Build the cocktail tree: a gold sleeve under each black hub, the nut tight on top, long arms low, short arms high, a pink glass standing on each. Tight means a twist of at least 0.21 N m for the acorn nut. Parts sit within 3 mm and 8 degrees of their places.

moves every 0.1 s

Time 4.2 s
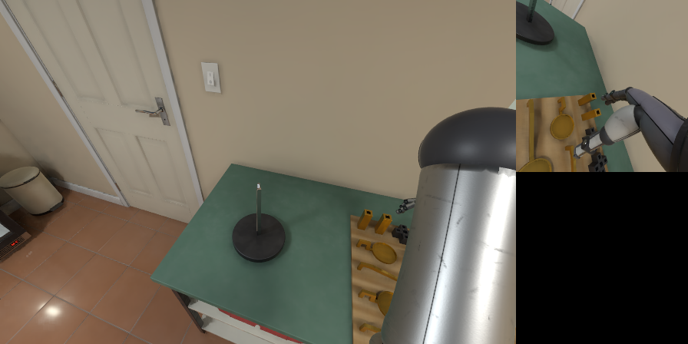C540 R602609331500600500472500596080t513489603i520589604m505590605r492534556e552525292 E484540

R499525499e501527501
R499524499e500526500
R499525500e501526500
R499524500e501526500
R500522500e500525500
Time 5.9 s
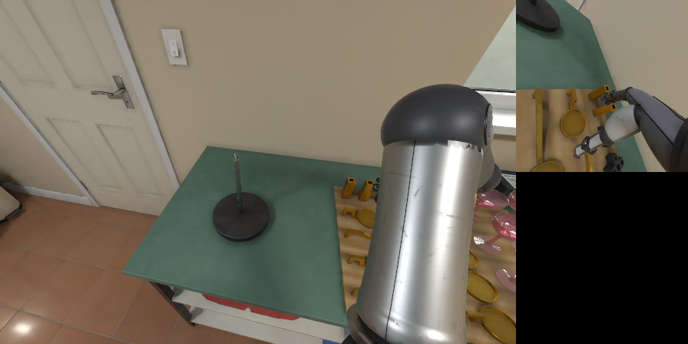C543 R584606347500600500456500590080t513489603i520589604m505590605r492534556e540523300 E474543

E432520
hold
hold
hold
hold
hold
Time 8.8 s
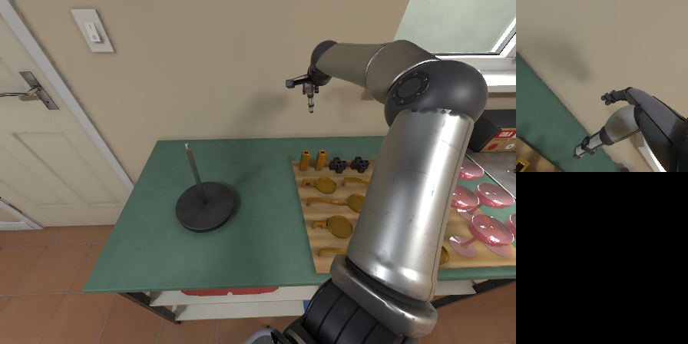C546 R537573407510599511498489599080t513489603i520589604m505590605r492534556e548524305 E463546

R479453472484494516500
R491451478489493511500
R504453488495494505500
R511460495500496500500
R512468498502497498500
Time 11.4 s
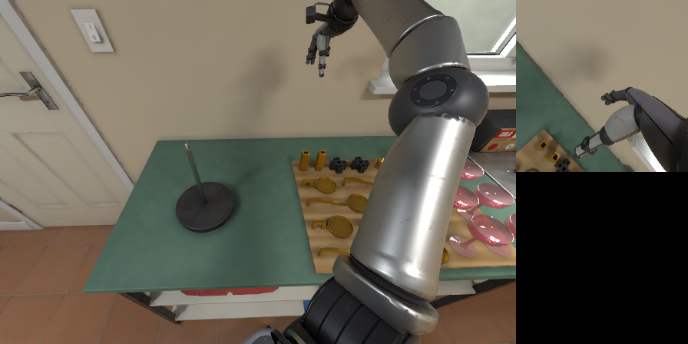C546 R536545398497600498489502599080t513489603i520589604m505590605r492534556e550526306 E463546

hold
hold
hold
hold
R501499498500500504500t500506501i500491501m500493500
R503502498500501508500t500512501i500485501m500488500
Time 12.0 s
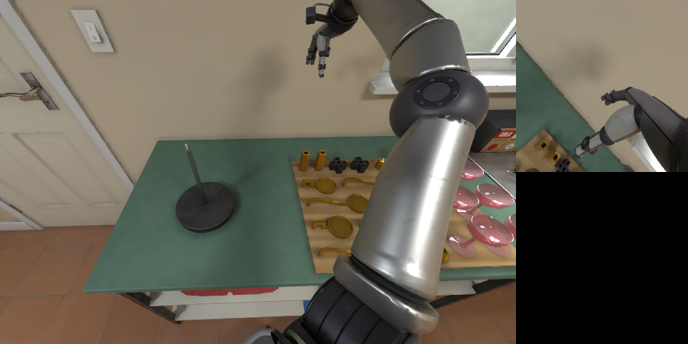C546 R536545398496600498489502599080t513491604i520587605m505588605r492534556e551527307 E463546

R508518502499502515500t500512501m500488500
R511537506499503520500t500512500i500489500m500488500
R514556512499503523500t500512500i500490500m500488500
R514566514499503522500t500506500i500495500m500489500
R514572513499502519500t500506500i500496500m500495500
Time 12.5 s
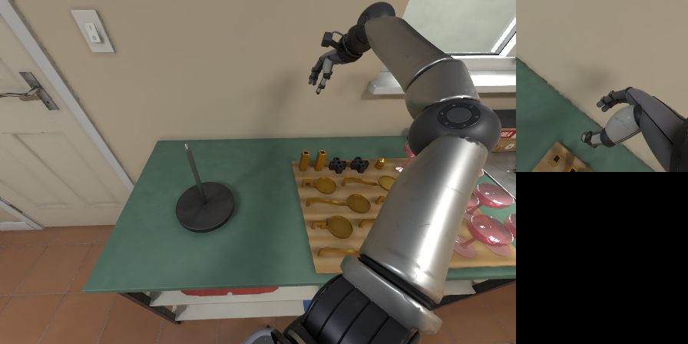C546 R540562402468595497492500600047t513509605i520568605m505569605r492534556e563538307 E463546

R513573508500502516500t500501500i500499500m500499500e529549502
R512567500500502513500t500509499i500495499m500497499r500500499
R510560493500501511500t500502500i500499500m500499500r500500499e529555492
R507554486500500509500t500508499i500496499m500495499
R506551479500500507500t500499500i500501500m500501500r500500501
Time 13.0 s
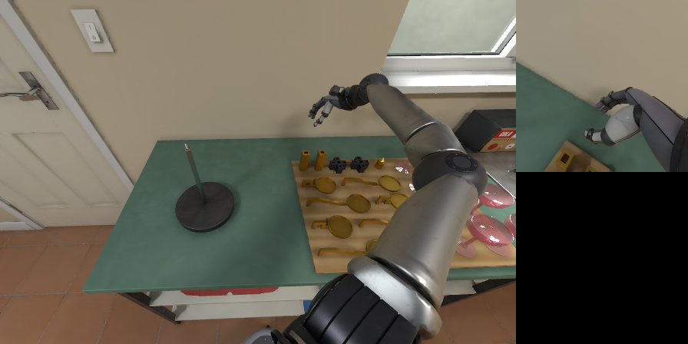C546 R545591402449586497494500600037t513515604i520565605m505565605r492534555e576561306 E463546

R508547475500501506500m500501500r500500501e515586479
R509540473500502505500e512561475
R507531475e510537475
R503518482500501502500e507520483
R501508491
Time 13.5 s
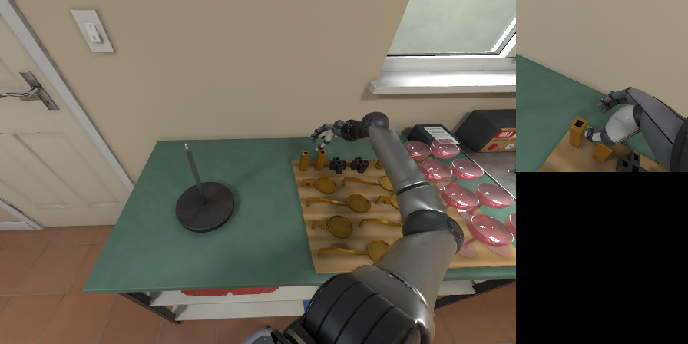C546 R547608392443582498496499600039t513514604i520565605m505566605r492534556e581588297 E463546

hold
R499500499
hold
hold
R493506498e502498499
R486516498e503497497
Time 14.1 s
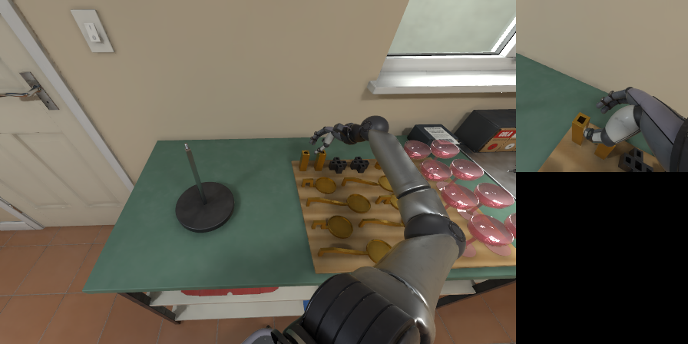C546 R546610391443582498496500600039t513514604i520565605m505566605r492534556e582589296 E463546

R482523497500501500500
R481524498
R486517498
R492509499500500500500
hold
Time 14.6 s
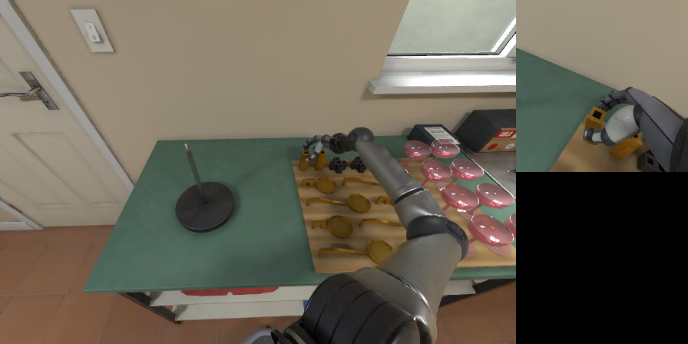C546 R541618390443582498496500600039t513514604i520565605m505566605r492534556e582589295 E463546

hold
hold
Rt500505500i500495500m500495500
hold
hold
Rt500503500i500496500m500496500
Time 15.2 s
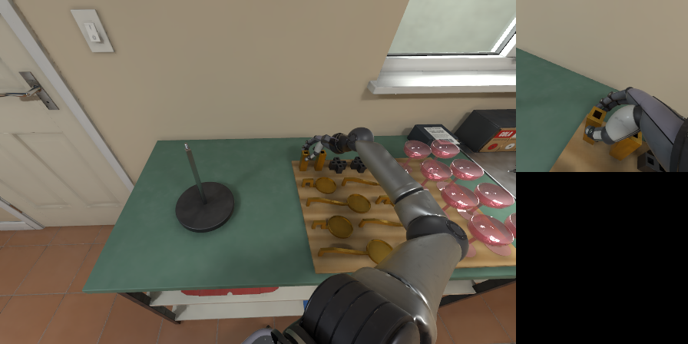C546 R541618390443582498496500600030t513518604i520560605m505561605r492534556e582589295 E463546

Rt500503500i500496500m500496500
Rt500503500m500496500
Rt500503500i500496500m500496500
Rt500504500i500496500m500496500
Rt500499500i500496500m500498500
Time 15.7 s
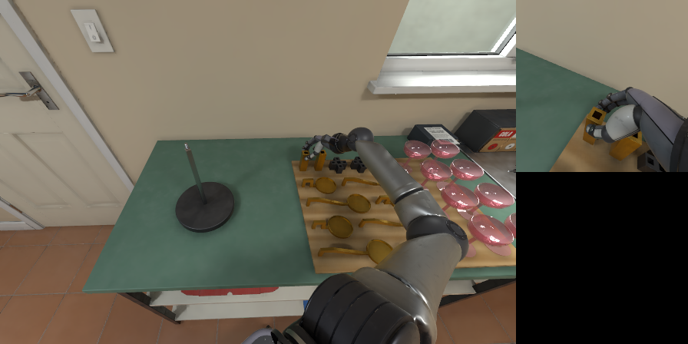C546 R541618390443582498496500600022t513521605i520556605m505556605r492534556e582589295 E463546

Rt500507498i500498499m500497499r500500499
Rt501519495i499493498m500493497r500500498
Rt503529489i498489496m499488495r500500497
Ri498488496m499487494
Rt503528489i498485495m499485494r500500498
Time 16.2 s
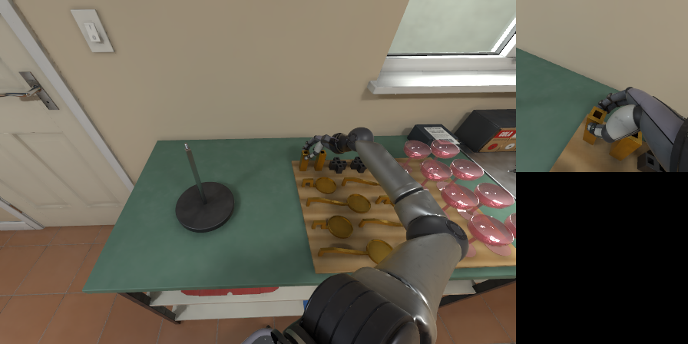C546 R541618390443582498496500600019t513524604i519555605m505555605r492534553e582589295 E463546

Rt503527489r500500498
Rr500500498
Rm500486494r500500498
hold
R499496499r500500498
R498488499
R493477498500498500500
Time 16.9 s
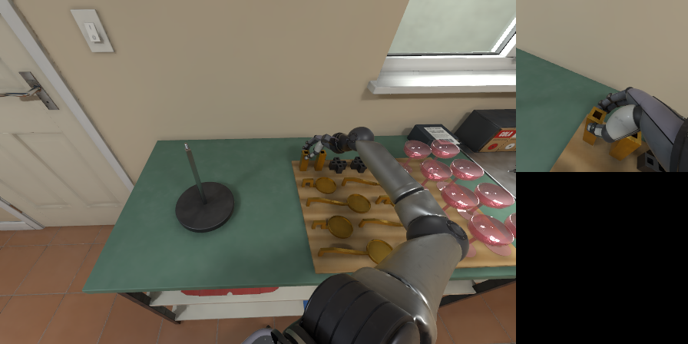C546 R540617390443582498496500600019t513523604i520555605m505555605r492534549e582588295 E463546

R483465494500496500500r500501498
R471457490500493500500
R460451486500491500500
R453448483500489500500
R449448479500488500500r500501499
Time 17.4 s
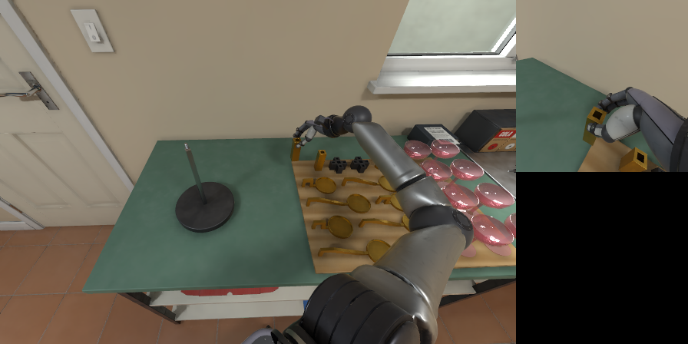C546 R528598386443582492486500599019t513523604i520555605m505555605r492535547e582582298 E463546

R447449477500488500500
R446450476500488500500
R446452475500488500500
R445453473500488500500
R445455472500488500500
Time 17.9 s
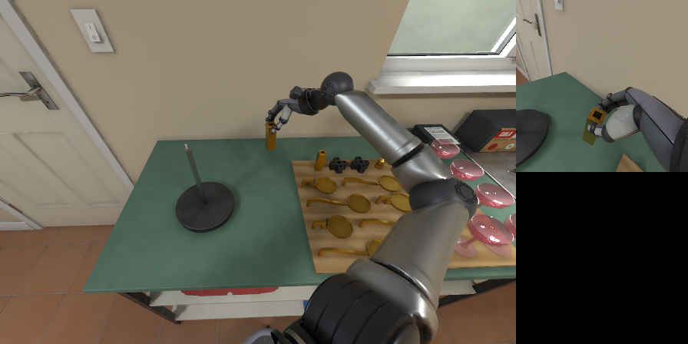C546 R504577375446582482468500595019t513523604i520555605m505555605r492536546e578568305 E463546

R444456472500487500500
R443457473500486501500
R442459473500484501500
R441462475500483501500e465460514
R440465478500481500500
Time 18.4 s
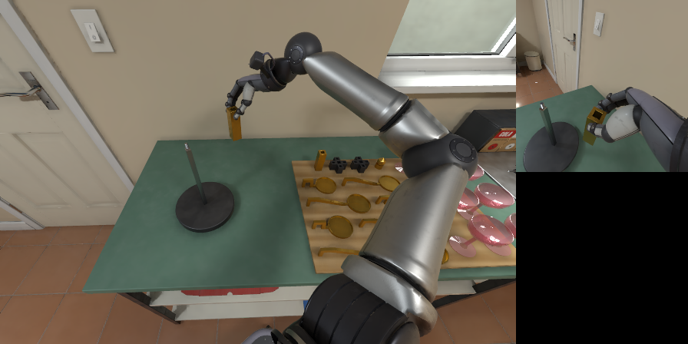C546 R480559363451582470448500585019t513523604i520555605m505555605r492536546e567549310 E463546

R444470482500481500500
R455479486500484500500
R469488490500489501500
R483494494500494501500
hold
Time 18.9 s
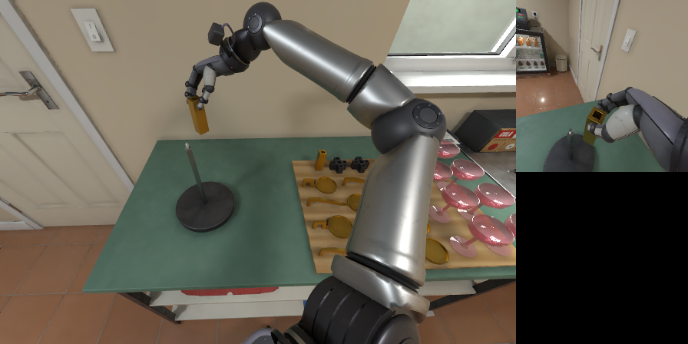C546 R462550357459582460431500572019t513523604i520555605m505555605r492536546e552539314 E463546

hold
hold
hold
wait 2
R492499488500506500500
R484499478500512500500
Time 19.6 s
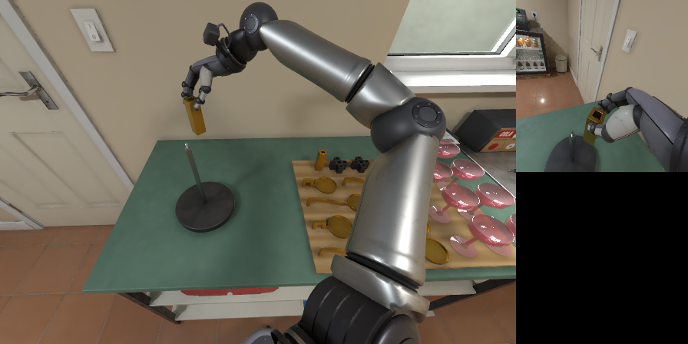C546 R460550355457582461433500574019t513523604i520555605m505555605r492536546e552539314 E463546

R480501472500514500500
R482502475500513500500
R489503484500508500500
hold
R498500497500501500500
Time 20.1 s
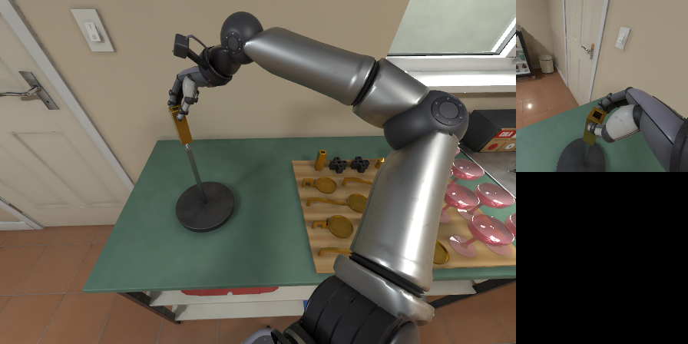C546 R454551348452582468444500583019t513523604i520555605m505555605r492536546e554535311 E463546

hold
hold
hold
R499500499
R498501499
R498503499
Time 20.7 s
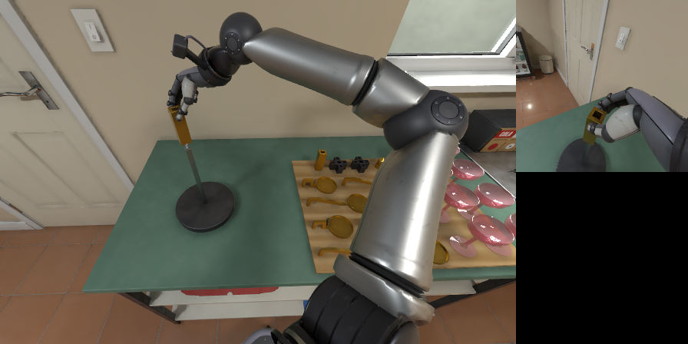C546 R454551348452582468444500583019t513523604i520555605m505555605r492536546e554535311 E463546

R499504499500501499500
R500505499
R500505499
R500505499
R499505499
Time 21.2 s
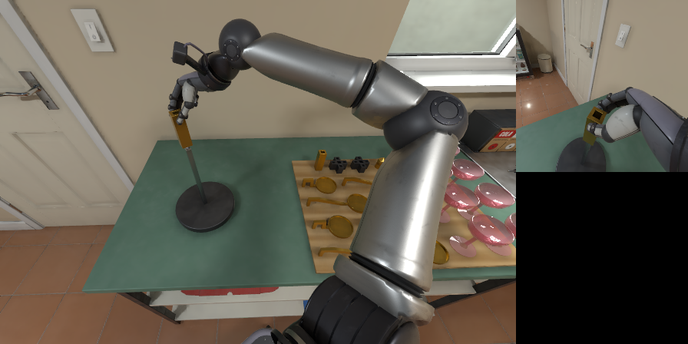C546 R454554348453582468445501584019t513523604i520555605m505555605r492536546e554535311 E463546

R499505499
R499505499
R500505499
R500505499
R500505498
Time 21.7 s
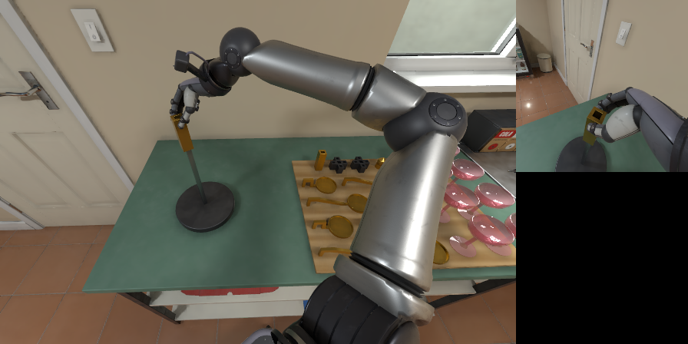C546 R454556348453582468445501584019t513523604i520555605m505555605r492536546e555536311 E463546

R500505498
R500505499
R500505499
hold
R499501499
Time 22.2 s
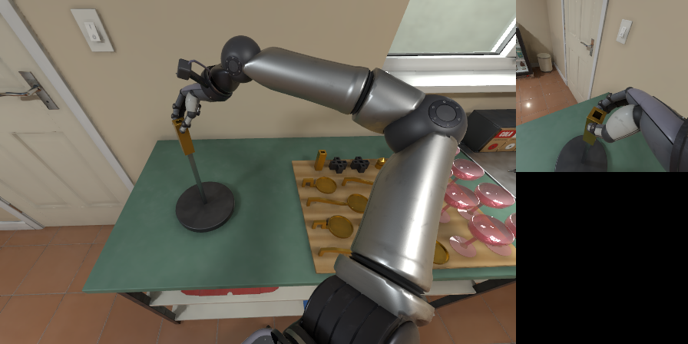C546 R454559348453582468445501584019t513523604i520555605m505555605r492536546e555537311 E463546

hold
hold
hold
R500509499
R500521499
R500536499
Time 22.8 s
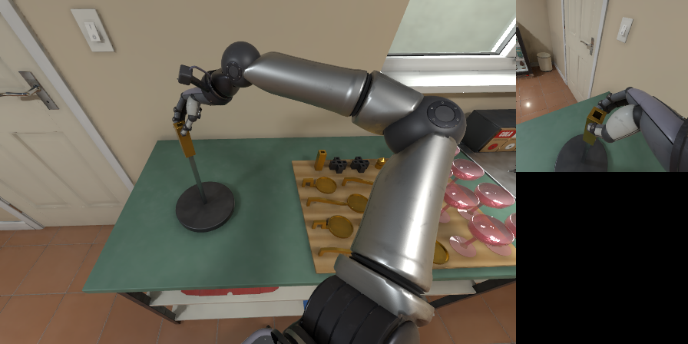C546 R454562348453582468445501583019t513523604i520555605m505555605r492536546e556538312 E463546

R499544499e506516506
R499550499
R499551499
R499552499
R499552499
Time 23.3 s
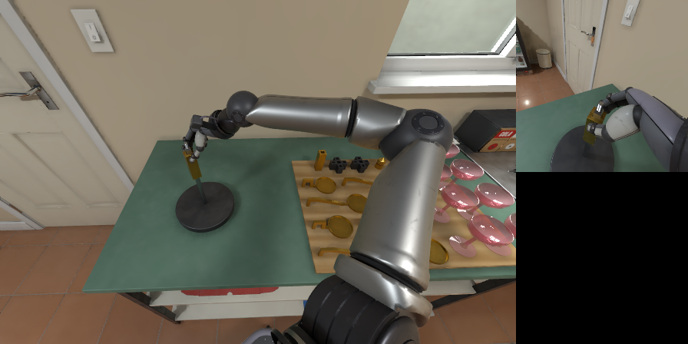C546 R454584348453582468445501583019t513523604i520555605m505555605r492536546e557544314 E463546

R499553499
R499552499e495512508
R499550499
R499547499
R499538499
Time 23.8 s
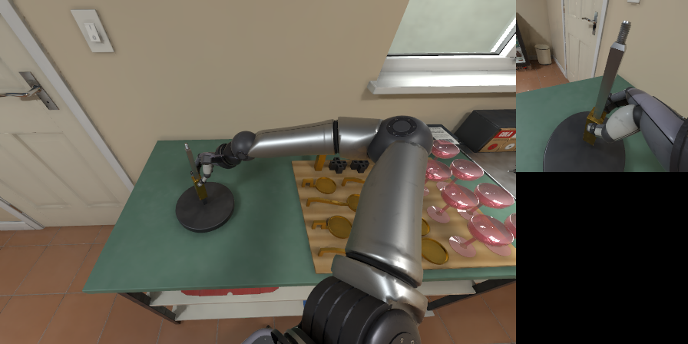C546 R454607348453582468445501583019t513523604i520554605m505555605r492536546e554548318 E463546

R499527499
R499515499
hold
hold
hold
R499500499t501520493i499490497m500490496
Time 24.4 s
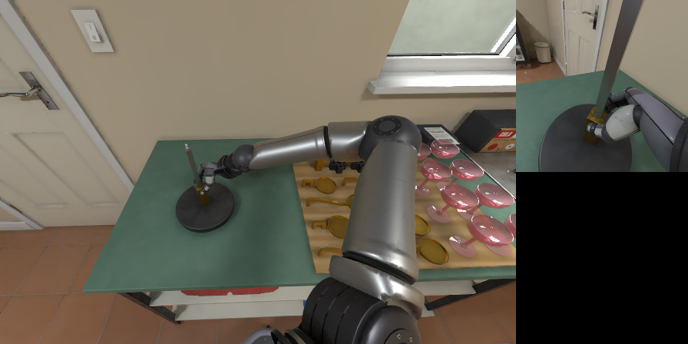C546 R454614348452582468445501584019t512522604i520554605m505555605r492536546e552549319 E463546

Rt500508498i500497499m500496499
Rt500499500i500501500m500501500
Rt500498500i500502500m500502500
Rt500497500i500503500m500503500
Rt500497500i500504500m500504500
Rt500489500i500512500m500512500r500499504
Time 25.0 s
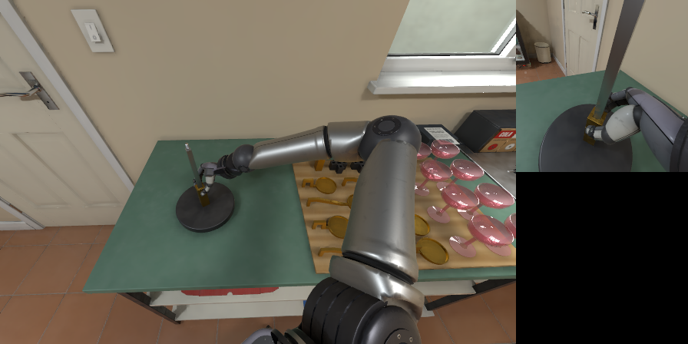C546 R454614348453582468445501584028t512518604i520559605m505559605r492536546e552549319 E463546

Rt500482500i500520500m500515500r500498506
Rt500477500i500525500m500521501r500498507
Rt501482500i500521499m500521500
Rm500517499r500500503
Rt500493498
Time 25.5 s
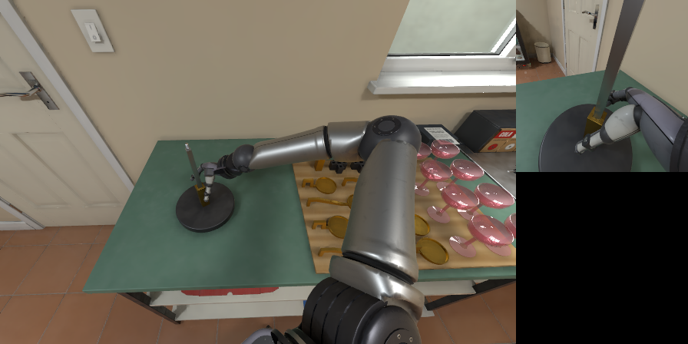C546 R454614348453582468445501584080t513493604i520589604m505588605r492534554e552549319 E463546

Rt500496499
Rm500501500r500500501
hold
R501497499t500504501i500494501m500495500
R506488503i500493501
R514478508t500504501m500495500
R528472517501501500500t500505501
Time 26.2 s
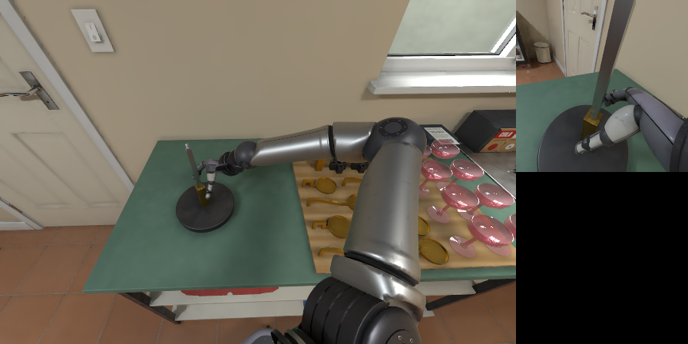C546 R456611349453582468445501584077t513493604i520582605m505585605r492534555e555550318 E463546

R541471525501503500500t500514502i500495501m500494501r500500498
R553476532500505500500t500505501i500498500m500497500r500501500
R560484535500506500500t500511501i500494501m500494500r500500498
R565491535500507500500t500495499i500503500m500501500r500500501
R567494534500508500500
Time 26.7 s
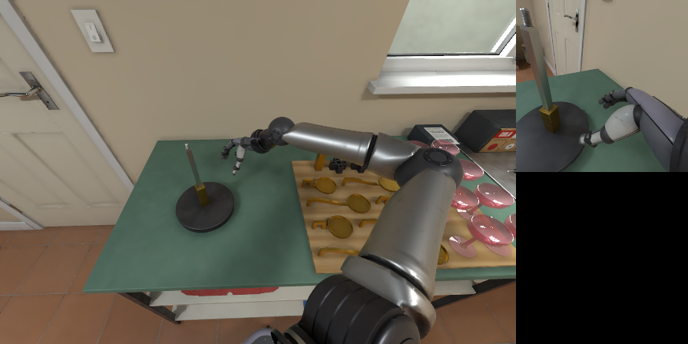C546 R479602364450582472451500587062t513504606i520578606m505579605r492534554e571561310 E463546

R568496533500508500500i500504499
R569498532500509500500
R570500530500509500500
R571500529500509499500
R571502527500509499500
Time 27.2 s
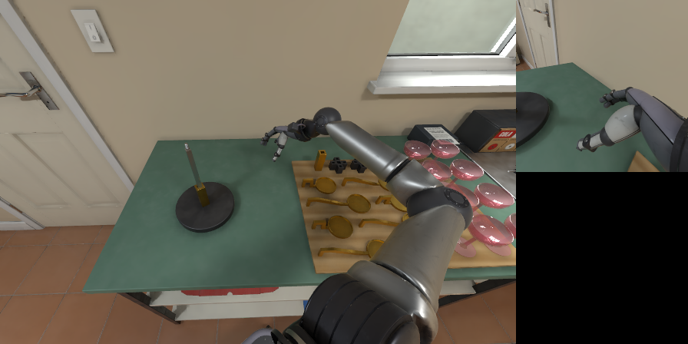C546 R509601378446581479463500593072t513497605i520582605m505582606r492534555e580576302 E463546

R572503525500509499500
R573505522500510499500
R574507519500510499500
R574511516500510499500
R574515514500510499500
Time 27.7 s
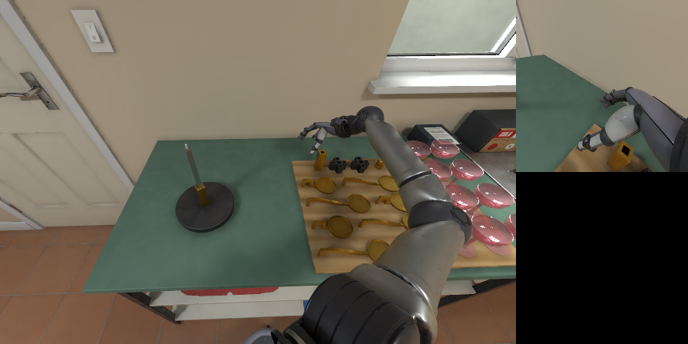C546 R542604388444581486477500597072t513497605i520582605m505582606r492534555e581582299 E463546

R573520512500510499500
R571524509500509499500
R565527505500509499500e498488506
R558529502501508499500
R545526500501507499500
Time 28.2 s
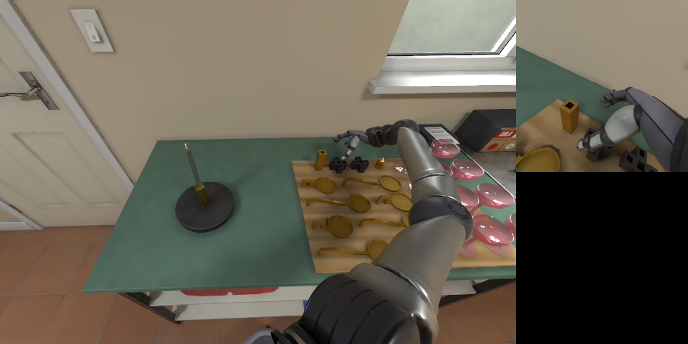C546 R572615392442581494490500599072t513497605i520582605m505582606r492534555e581579300 E463546

R529521499e492484514
R518515499500503499500e490480513
R511508499500502499500e493483509
R505502499e496492504
hold
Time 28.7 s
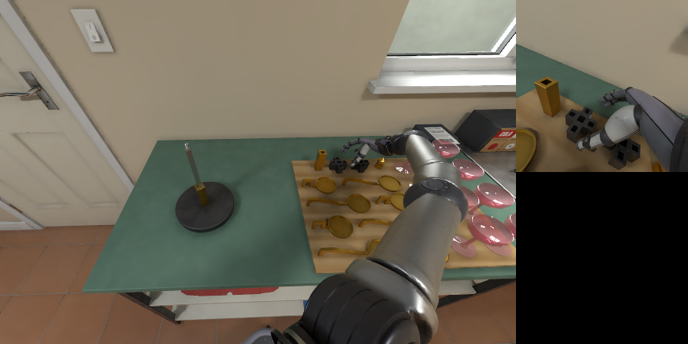C546 R581622392443582497494500600072t513497605i520582605m505582606r492534555e577573305 E463546

hold
hold
R491508498499501500500e507513492
R485516498500502500500e511521485
R483520498e510522485
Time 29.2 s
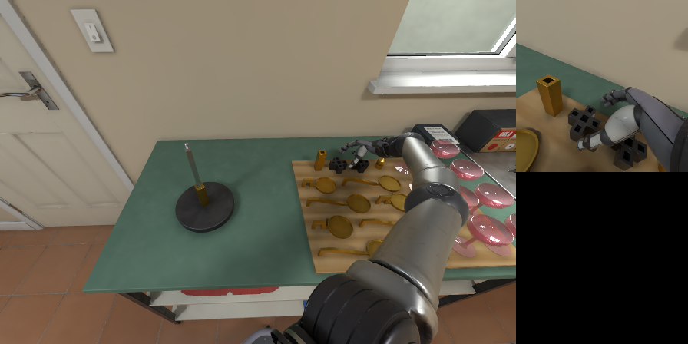C546 R579625392442581497495501600072t513497605i520582605m505582606r492534555e579576303 E463546

R484519498e506514491
R486514498
hold
hold
hold
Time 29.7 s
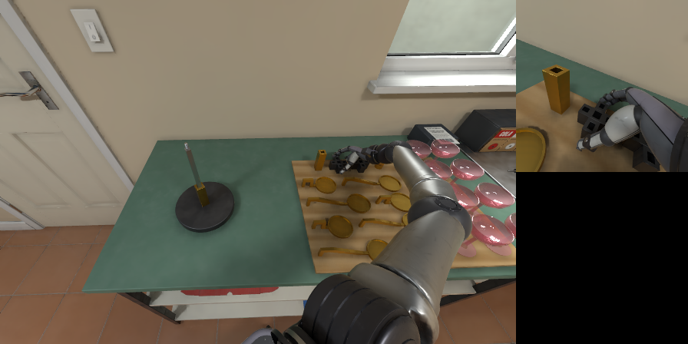C546 R574630392442582498496500600072t513497605i520582605m505582606r492534555e581580300 E463546

Ri500498500m500499500
Rt500503500i500495500m500496500
Ri500495500
Rt500503500i500495500m500495500
Rt500503500i500495500m500495500
Ri500494500m500495500
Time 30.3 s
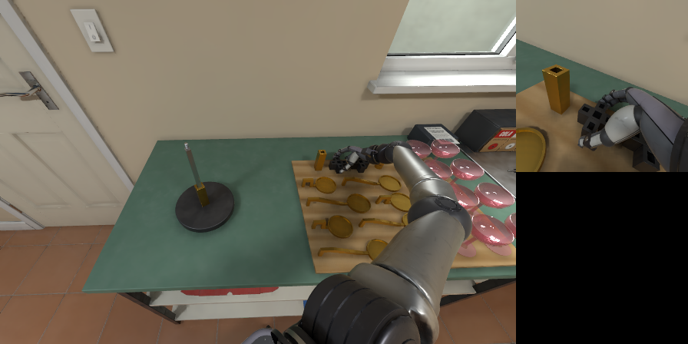C546 R574630392442582498496500600060t513502605i520575605m505575605r492534555e581580300 E463546

Rt500503500i500499500m500495500
Rm500495500
Rt500499500i500499500m500499500
Rt500511500i500492500m500494499r500500499
Rt501524499i499487500m500489498r500500497
Rt502531496i499485499m500486497
